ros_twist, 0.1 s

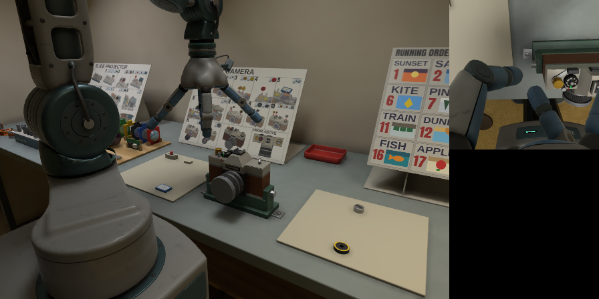R 411 111 162, 0 1 -100, -71 -70 -1, 16, tips 0 -16 158, 124 0 138, 0 19 158, -124 0 138. Base. Camera -90 -313 350, 75 56 -35, 59 -81 -3

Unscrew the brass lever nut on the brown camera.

twist: {linear: {x: -0.050, y: -0.126, z: 0.022}, angular: {x: 0.02, y: -0.04, z: -1.24}}
gripper: {position: 0.000}
thumb: {thumb_x: 0.000, thumb_y: 0.024, thumb_z: -0.007}
index: {index_x: 0.000, index_y: 0.000, index_z: 0.000}
middle: {middle_x: 0.000, middle_y: -0.048, middle_z: -0.012}
ring: {ring_x: 0.010, ring_y: 0.000, ring_z: 0.009}
cmd_vel: {linear: {x: 0.000, y: 0.000}, angular: {z: 0.00}}
